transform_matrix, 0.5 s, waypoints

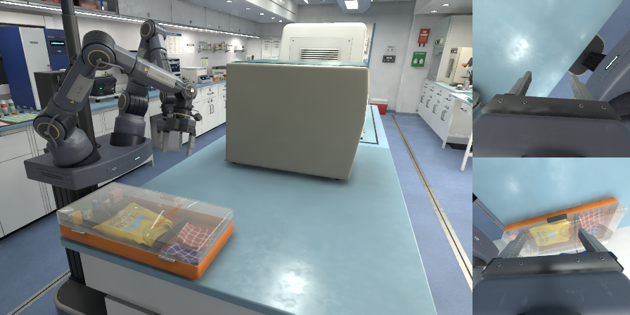R 451 -39 223, 0 -37 -93, 99 -15 7, 110. L 286 161 160, 1 -9 -100, -87 -49 4, 79. Base. Camera 1040 -917 579, -35 87 -34, 93 38 2
right matrix: 0.166 0.986 0.004 0.451 0.916 -0.153 -0.371 -0.039 -0.365 0.066 -0.929 0.223; gripper: 0.110
left matrix: 0.492 -0.870 0.005 0.286 -0.867 -0.491 -0.088 0.161 0.079 0.039 -0.996 0.160; gripper: 0.079
base: 0.000 0.000 0.000

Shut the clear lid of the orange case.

done
